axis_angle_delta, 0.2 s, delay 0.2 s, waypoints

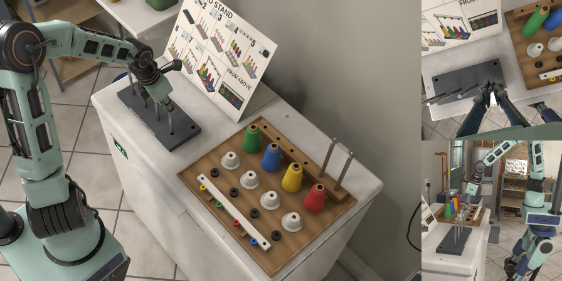R 474 159 152, 27 -3 -96, -9 -100 0, 8. Base. Camera -35 -553 1209, 40 42 -82, 72 -70 -1

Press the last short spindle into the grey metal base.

position: 0.0 0.0 -0.8; rotation: 0.61 0.45 0.66 0.5; gripper: 0.0
base: 0.0 0.0 0.0
